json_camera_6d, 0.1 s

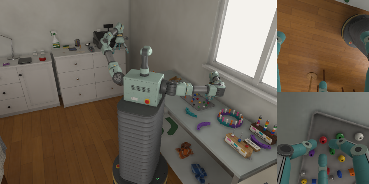R 674 66 1926, -2 88 48, -98 8 -18, 27, tips 0 -22 147, 19 10 147, -19 11 147. L -185 -415 2058, -2 87 49, 94 18 -29, 142, tips 0 82 147, 71 -41 147, -71 -41 147. Base. Camera 1044, 2 -87 -49
{"right": {"position": [0.674, 0.066, 1.926], "rotation": [0.199, 0.474, -0.858, -0.980, 0.082, -0.181], "gripper": 0.027, "thumb": [0.000, -0.022, 0.147], "index": [0.019, 0.010, 0.147], "middle": [-0.019, 0.011, 0.147]}, "left": {"position": [-0.185, -0.415, 2.058], "rotation": [0.340, -0.452, 0.825, 0.940, 0.180, -0.288], "gripper": 0.142, "thumb": [0.000, 0.082, 0.147], "index": [0.071, -0.041, 0.147], "middle": [-0.071, -0.041, 0.147]}, "base": [0.000, 0.000, 0.000]}

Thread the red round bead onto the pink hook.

{"right": {"position": [0.673, 0.070, 1.928], "rotation": [0.198, 0.478, -0.856, -0.980, 0.083, -0.180], "gripper": 0.027, "thumb": [0.000, -0.021, 0.147], "index": [0.019, 0.010, 0.147], "middle": [-0.019, 0.010, 0.147]}, "left": {"position": [-0.185, -0.414, 2.057], "rotation": [0.340, -0.452, 0.825, 0.940, 0.180, -0.288], "gripper": 0.142, "thumb": [0.000, 0.082, 0.147], "index": [0.071, -0.041, 0.147], "middle": [-0.071, -0.041, 0.147]}, "base": [0.000, 0.000, 0.000]}
